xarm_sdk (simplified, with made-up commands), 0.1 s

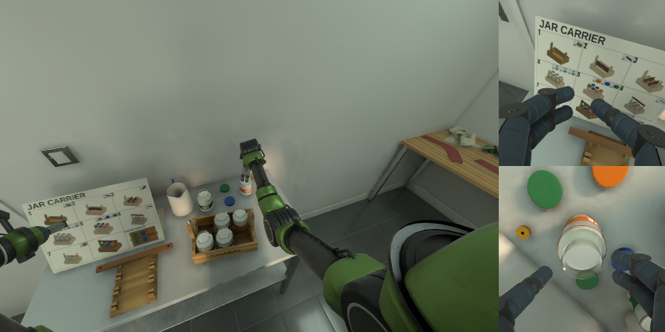R 782 -253 138, 7 12 -99, -87 50 0, 63, tips 0 -41 146, 12 39 146, -12 40 146. L 562 418 330, 74 20 -64, 26 -97 0, 18, tips 0 18 145, 12 -17 147, -12 -17 147. Base. Head -20 41. Camera 114 -28 808, 71 -26 -66, -34 -94 0
right.set_servo_cartesian([781.8, -253.2, 137.9, -179.8, 8.1, -119.7])
right.set_gripper_position(425)
right.move_thumb(0.0, -40.5, 145.6)
right.move_index(11.5, 39.5, 146.3)
right.move_middle(-11.5, 39.9, 146.4)
left.set_servo_cartesian([562.2, 417.7, 330.3, 179.8, -50.0, 15.1])
left.set_gripper_position(120)
left.move_thumb(0.0, 18.3, 145.4)
left.move_index(11.5, -16.7, 146.8)
left.move_middle(-11.5, -16.7, 146.6)
base.move(0.0, 0.0, 0.0)
head.move(-19.9, 40.8)

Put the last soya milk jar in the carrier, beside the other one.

right.set_servo_cartesian([781.8, -253.3, 117.5, -179.7, 8.1, -119.7])
right.set_gripper_position(386)
right.move_thumb(0.0, -38.7, 145.1)
right.move_index(11.5, 37.7, 146.3)
right.move_middle(-11.5, 38.2, 146.4)
left.set_servo_cartesian([562.3, 417.8, 330.3, 179.7, -50.0, 15.2])
left.move_thumb(0.0, 18.3, 145.3)
left.move_middle(-11.5, -16.6, 146.6)
base.move(0.0, -0.1, 0.0)
